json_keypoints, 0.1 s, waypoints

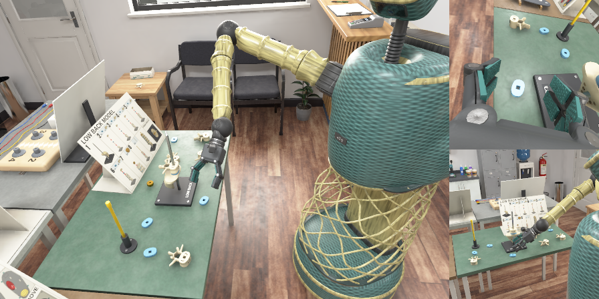R 700 -146 87, 59 53 -61, 66 -75 0, 85. Base. Camera 885 670 860, -26 -76 -60, -92 38 -8
{"arm": {"points": [629.4, -208.9, 160.1, 665.4, -106.5, 86.8, 735.2, -185.3, 86.5]}, "base": [0.0, 0.0, 0.000]}

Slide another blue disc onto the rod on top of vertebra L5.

{"arm": {"points": [630.4, -208.4, 156.8, 666.1, -105.5, 84.1, 736.3, -183.9, 83.7]}}
